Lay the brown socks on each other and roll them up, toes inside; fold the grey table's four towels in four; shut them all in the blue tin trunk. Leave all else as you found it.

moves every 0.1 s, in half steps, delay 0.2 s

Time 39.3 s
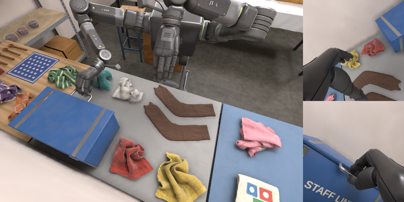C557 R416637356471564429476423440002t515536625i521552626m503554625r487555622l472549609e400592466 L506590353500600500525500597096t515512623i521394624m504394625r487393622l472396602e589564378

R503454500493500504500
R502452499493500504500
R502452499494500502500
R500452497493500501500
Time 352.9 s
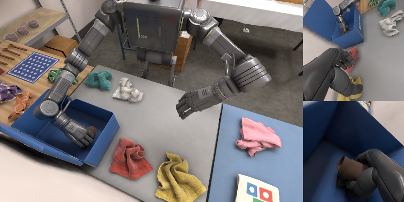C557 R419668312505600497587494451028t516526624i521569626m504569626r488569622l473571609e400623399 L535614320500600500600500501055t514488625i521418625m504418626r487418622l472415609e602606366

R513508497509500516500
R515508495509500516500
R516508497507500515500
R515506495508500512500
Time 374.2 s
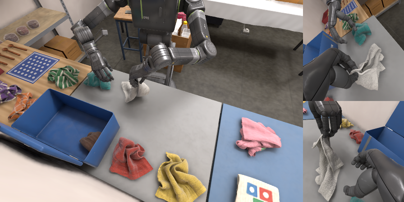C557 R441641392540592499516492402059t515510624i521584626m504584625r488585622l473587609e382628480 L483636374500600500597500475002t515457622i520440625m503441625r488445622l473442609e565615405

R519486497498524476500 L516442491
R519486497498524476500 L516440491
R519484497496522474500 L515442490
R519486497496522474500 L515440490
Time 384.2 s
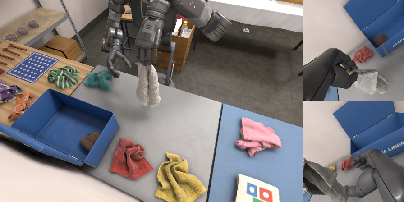C557 R463623382566536434429500430059t515510624i521584626m504584625r488585622l473587609e417660480 L491587359500600500537500593002t514457622i520440625m503440625r488445622l472443609e565579402

R506492495e511500485 L497500497500462500500
R507492496500504500500e516500488 L499496498500464500500e480474504
R507492496500504500500e515500490 L497496500500466500500e481470506
R507492496499504498500e513500491 L499496498500470500500e485466507
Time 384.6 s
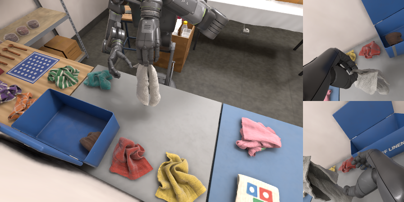C557 R464622380564535431427500432059t515510624i521584626m504584625r488585622l473587609e419661477 L491587358500600500511500599002t514457622i520440625m503440625r488445622l472443609e561576403

R505494496499504498500e509500492 L498498501500476500500m501505498
R505496496 L500498500500480500500e490478506
R504496499 L500496500500486500500
L500496500500490500500e494482505
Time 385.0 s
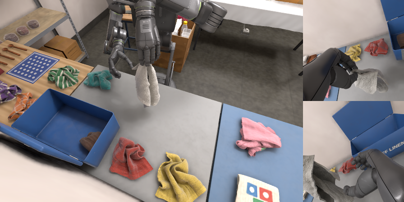C557 R465621379562534429425500434059t515510624i521584626m504584625r488585622l473587609e422661476 L490587358500600500489500599002t513457622i520440625m504440625r488445622l472443609e557570404

hold
R501498502
hold
hold
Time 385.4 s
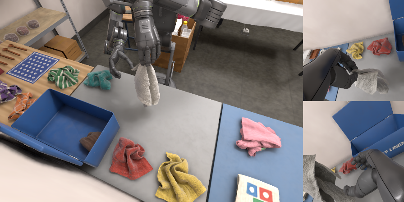C557 R466621379562534429425500434059t515510624i521584626m504584625r488585622l473587609e422660475 L490587357500600500482500598002t513457622i520440625m504440625r488445622l472443609e556567405

hold
hold
hold
hold
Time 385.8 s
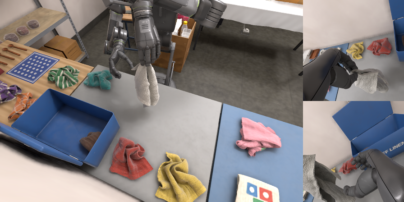C557 R466621378562534429425500434059t515510624i521584626m504584625r488585622l473587609e423660475 L490587357500600500482500598002t513457622i520440625m504440625r488445622l472443609e556567405

hold
R501498502500502500500
hold
hold
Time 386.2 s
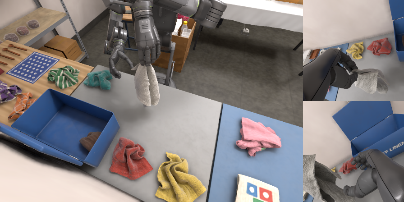C557 R466621378562534429425500434059t515510624i521584626m504584625r488585622l473587609e422660475 L490587357500600500482500598002t513457622i520440625m504440625r488445622l472443609e556567405

hold
hold
hold
hold
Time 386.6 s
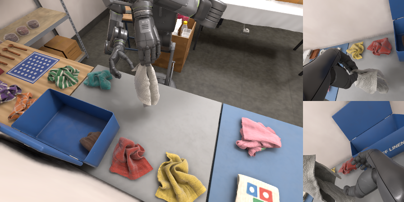C557 R466621378561534429424500435059t515510624i521584626m504584625r488585622l473587609e423661475 L490587357500600500482500598002t513457622i520440625m504440625r488445622l472443609e556567405

hold
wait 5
R503498500497502500500t500503500i500498500m500496500r500497500l500495500
R507498496496504498500t500505500i500492500m500495500r500491500l500494500
R513500491495508497500i500490500m500495500r500495500l500494500e518504493
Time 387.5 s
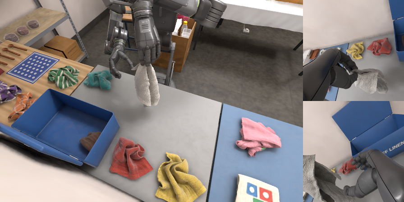C557 R466621378561534429424500435059t515510624i521584626m504584625r488585622l473587609e423661475 L490587357500600500482500598002t513457622i520440625m504440625r488445622l472443609e556567405

R517500486495512497500t500504500i500496500m500495500r500495500l500494500e518502490
R520500483493514495500t500504500i500497500m500495500r500496500e517498486
R521500482492514494500t500504500e515496484
R523502480492516494500t500501500i500497500m500499500e513494481
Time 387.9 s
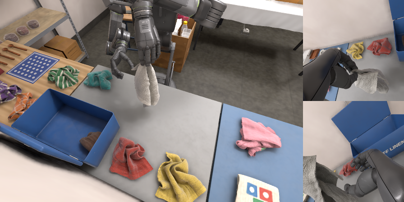C557 R468621376558531425421499439047t515515624i521576626m504578626r488578622l473579609e426661474 L490587357500600500482500598002t513457622i520440625m504440625r488445622l472443609e556567405

R523502480490516495500t501506499i500494499m500498499r500498500l500498500e511492480
R521502479492512497500t500504500i500498500m500498500e511492480
R519504479493508495500t500504500i500497500m500498500e511492480
R516502478497506497500t500500501i500501500e506490479
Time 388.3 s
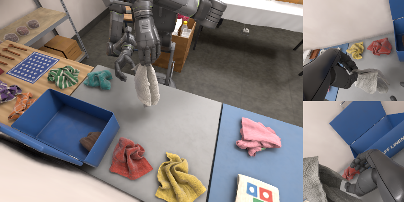C557 R472621372550524417415500448040t515519624i521572626m504574625r488574622l473576609e429660470 L490587357500600500482500598002t513457622i520440625m504440625r488445622l472443609e556567405

R514502480499504498500e500486479
R513502481t500499500i500502500e497484479
R511502480e496486480
R511504480e496486480
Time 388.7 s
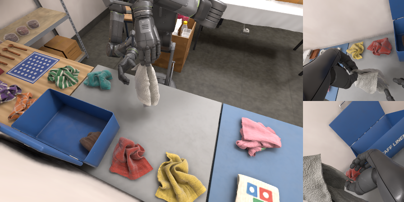C557 R475622367547521414412500452036t515521625i521571625m504573625r488573622l473575609e430658466 L490587357500600500482500598002t513457622i520440625m504440625r488445622l472443609e556567405

R513504478e496484480
R513502481
R510500484
R506502489
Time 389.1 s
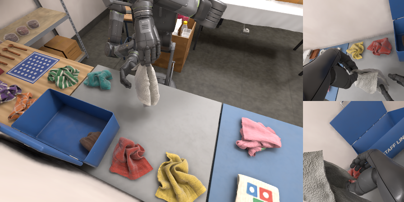C557 R478624361547521414412500452036t515521624i521572626m504573625r488573622l472575609e430654461 L490587357500600500482500598002t513457622i520440625m504440625r488445622l472443609e556567405

R505500493
hold
R500498500
hold
